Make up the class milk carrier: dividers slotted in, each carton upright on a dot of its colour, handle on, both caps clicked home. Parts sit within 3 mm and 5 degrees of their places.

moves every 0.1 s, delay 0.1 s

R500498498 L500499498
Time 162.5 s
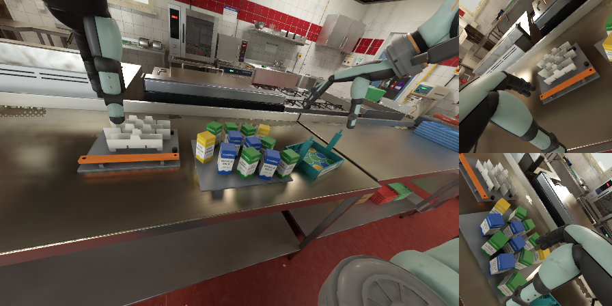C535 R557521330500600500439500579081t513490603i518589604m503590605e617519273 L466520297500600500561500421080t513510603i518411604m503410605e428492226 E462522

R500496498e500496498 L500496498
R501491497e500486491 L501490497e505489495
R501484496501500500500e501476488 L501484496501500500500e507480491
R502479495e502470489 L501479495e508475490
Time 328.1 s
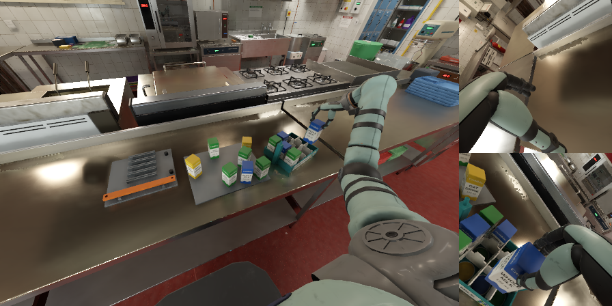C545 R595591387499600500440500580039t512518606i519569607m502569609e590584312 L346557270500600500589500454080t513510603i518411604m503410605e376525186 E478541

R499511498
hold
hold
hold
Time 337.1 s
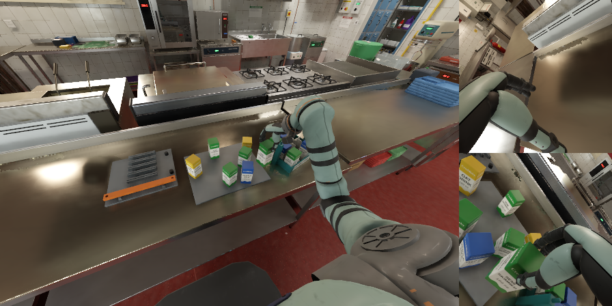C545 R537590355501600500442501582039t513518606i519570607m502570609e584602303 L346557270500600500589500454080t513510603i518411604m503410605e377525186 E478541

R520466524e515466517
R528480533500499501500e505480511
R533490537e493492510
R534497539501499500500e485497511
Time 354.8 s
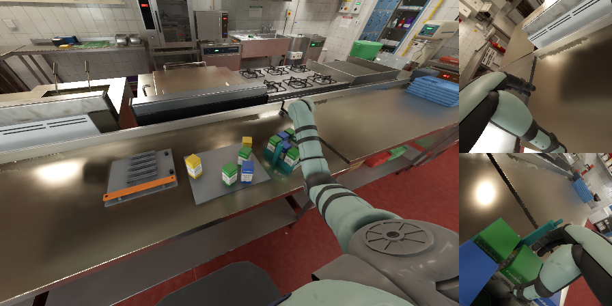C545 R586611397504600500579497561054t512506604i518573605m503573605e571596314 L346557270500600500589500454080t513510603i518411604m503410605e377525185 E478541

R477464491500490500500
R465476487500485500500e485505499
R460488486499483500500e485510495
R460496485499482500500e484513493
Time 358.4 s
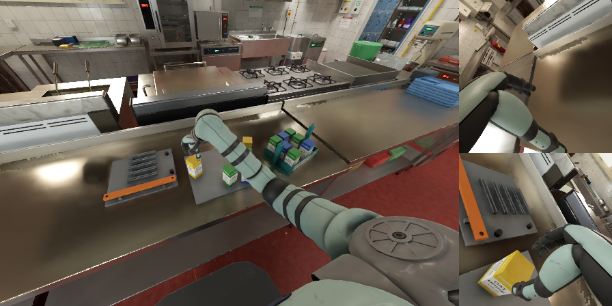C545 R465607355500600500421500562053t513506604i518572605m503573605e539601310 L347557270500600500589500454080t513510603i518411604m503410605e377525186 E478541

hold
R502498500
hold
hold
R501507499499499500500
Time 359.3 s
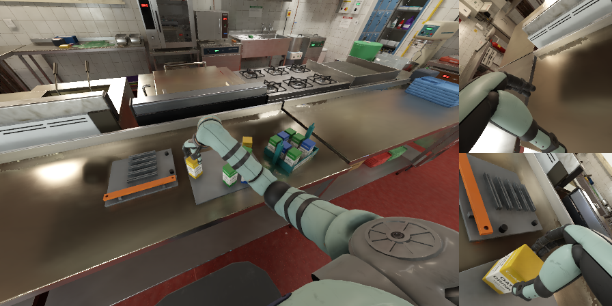C545 R465614355500600499420500560053t513506604i518572605m503573605e540603309 L347557270500600500589500454080t513510603i518411604m503410605e377525186 E478541

hold
hold
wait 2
Rt501507500i500494500m500494500
Rt501512501i501495501m500495501
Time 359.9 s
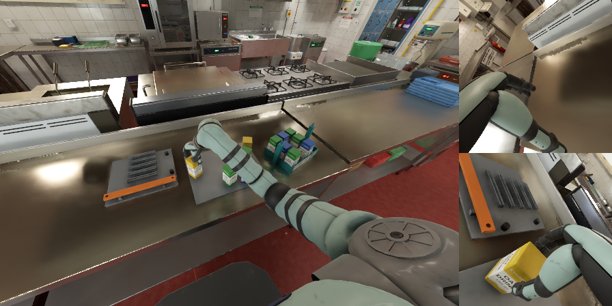C545 R465616355500600499420500560053t513507604i518572605m503572605e541604308 L347557270500600500589500454080t513510603i518411604m503410605e377525186 E478541

Rt501512500
Rt501511500i501496501m499496501
Rt501513499i501496501m499496501
Rt501513499i502496501m499496501
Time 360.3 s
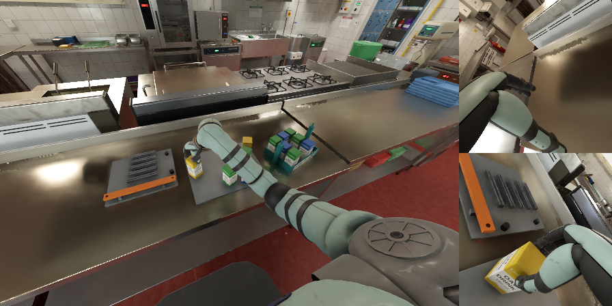C545 R465616355500600499420500560040t514516605i519568606m503568607e541604308 L347557270500600500589500454080t513510603i518411604m503410605e377525186 E478541

Rt501514498i501495500m499495501
Rt500514498i501494500
Rm500494500
hold
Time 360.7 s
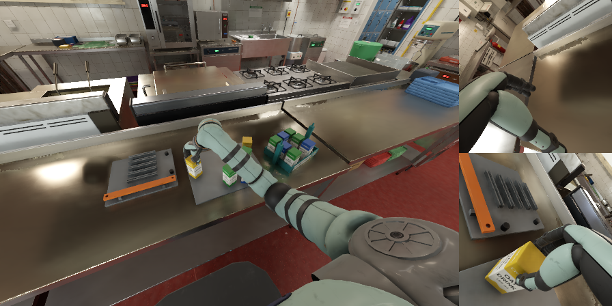C545 R465616355500600500420500560039t513518606i520569607m502569608e541604308 L347557270500600500589500454080t513510603i518411604m503410605e377525186 E478541

hold
R501491499
R501481499
R501468500
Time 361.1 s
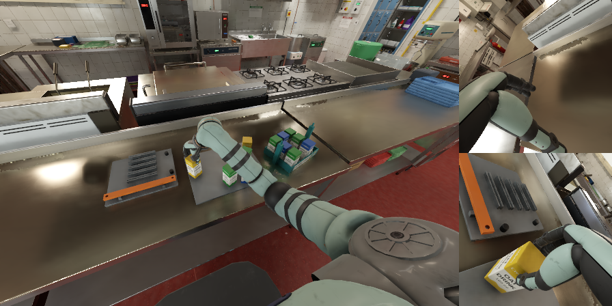C545 R465613355500600499420500560039t513518606i521569607m502569609e540603309 L347557270500600500589500454080t513510603i518411604m503410605e377525186 E478541

R502457499
R504451500
R509452504500501500500
R520460512500502500500
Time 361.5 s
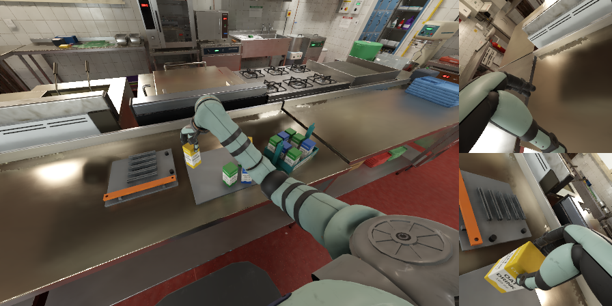C545 R466595355500600499420500560039t513518606i521569607m502569609e537596314 L347557270500600500589500454080t513510603i518411604m503410605e377525186 E478541

R530471520500504500500
R537484525500505500500e516492508
R541494527500504500500e518498504
R541498528500504500500
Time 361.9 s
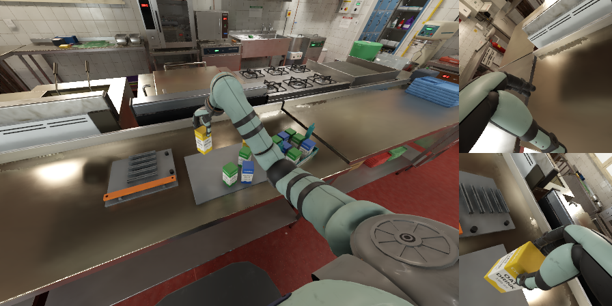C545 R479585365500600499424500565039t513518606i521569607m502569609e542590320 L347557270500600500589500454080t513510603i518411604m503410605e377525185 E478541

R541498527500505500500
R541498527501505500500
R541498527501505500500
R541498527500505500500
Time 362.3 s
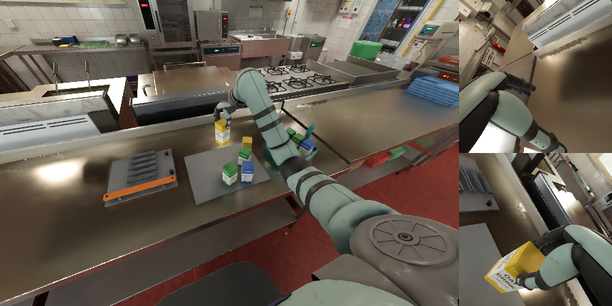C545 R497585378499600499429500570039t513518606i521569607m502569609e551588321 L347557270500600500589500454080t513510603i518411604m503410605e377525185 E478541

R541498527500505499500e513493503
R541498527501505499500
R540498527501505500500
R539497526500505500500
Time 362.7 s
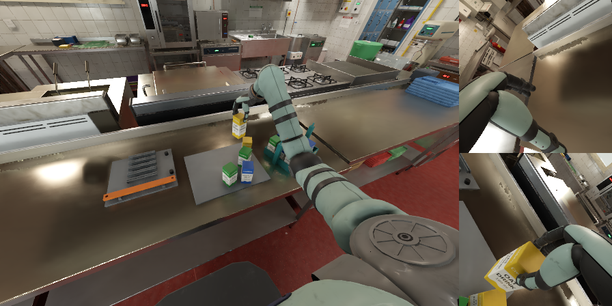C545 R515585391500600499434500575039t513518606i521569607m502569609e558585323 L347557270500600500589500454080t513510603i518411604m503410605e377525185 E478541

R537497524500504500500
R528498518501504500500
R518498511
R509498505
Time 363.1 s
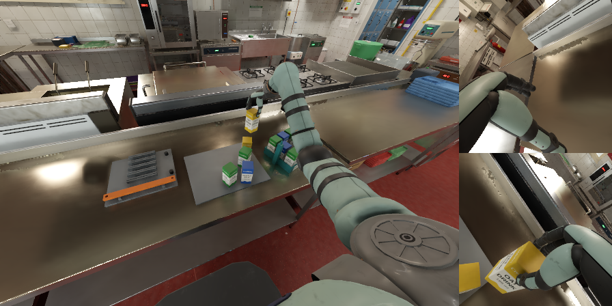C545 R528585401499600499439500579039t513518606i521569607m502569609e563579325 L346557270500600500589500454080t513510603i518411604m503410605e377525185 E478541

hold
hold
hold
R501498498
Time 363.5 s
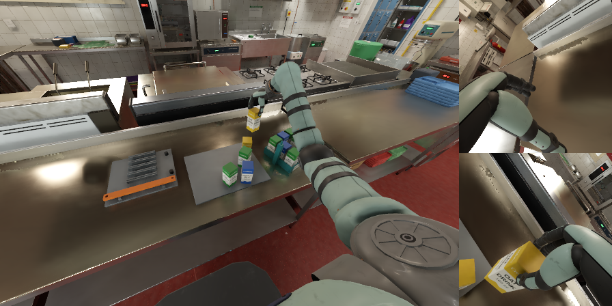C545 R530585402500600500439500579039t513518606i521569607m502569609e564578325 L347557270500600500589500454080t513510603i518411604m503410605e377525185 E478541

hold
B499497500
B498488500
B496476500
